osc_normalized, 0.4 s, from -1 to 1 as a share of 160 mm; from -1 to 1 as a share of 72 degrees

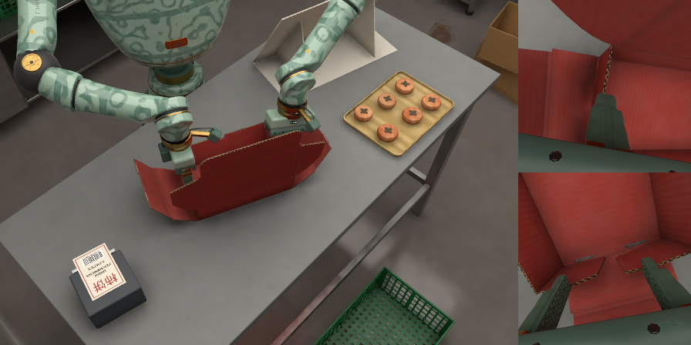R 476 -76 88, -1 2 -100, 100 -2 -1, 82. L 500 175 87, 23 -16 -96, -4 -99 16, 0. Base. Camera 1238 -152 1113, -55 19 -81, 33 94 0

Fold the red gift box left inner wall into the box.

[0.015, -0.008, -0.014, -0.003, -0.004, 0.021, -0.38, 0.000, 0.000, 0.000, 0.000, 0.000, 0.000, 1.00, 0.000, 0.000, 0.000]
